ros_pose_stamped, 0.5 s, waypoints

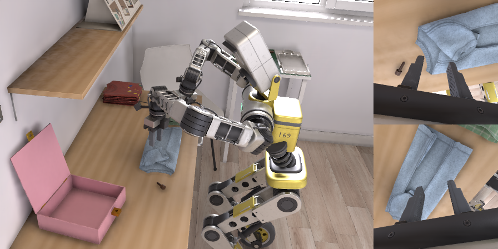R 387 -67 133, 27 0 -96, -67 -72 -19, 40. L 436 150 129, 5 1 -100, -40 -92 -2, 40. Base. Camera 175 1403 1002, 9 -85 -53, -99 -15 6
right_pose: {position: {x: 0.3873, y: -0.0667, z: 0.1327}, orientation: {x: -0.918, y: 0.372, z: -0.126, w: 0.050}}
right_gripper: {position: 0.0403}
left_pose: {position: {x: 0.4363, y: 0.1502, z: 0.1294}, orientation: {x: -0.979, y: 0.203, z: -0.022, w: 0.008}}
left_gripper: {position: 0.0403}
base: {forward: 0.0000, left: 0.0000, turn_left: 0.000}

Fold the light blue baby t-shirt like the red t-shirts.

right_pose: {position: {x: 0.3627, y: 0.0668, z: 0.1037}, orientation: {x: -0.965, y: 0.100, z: -0.241, w: 0.038}}
left_pose: {position: {x: 0.4723, y: 0.1722, z: 0.0955}, orientation: {x: -0.999, y: 0.036, z: 0.000, w: 0.002}}
base: {forward: -0.0001, left: 0.0001, turn_left: 0.000}
